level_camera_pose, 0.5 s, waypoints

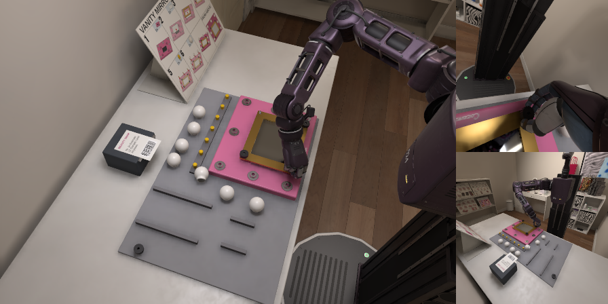R 226 877 564, -4 99 10, 37 10 -92, 19, tips 12 23 104, 21 55 105, 5 54 105, -9 35 47, -18 35 43. Base. Camera 943, 3 82 57, 100 -4 0
R556719391496599510537510408019t500500500i500500500m500500500r500500500l500500500 B500500500

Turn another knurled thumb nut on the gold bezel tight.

R557719391506599509447511416005t501511497i499493498m500495498r501499501
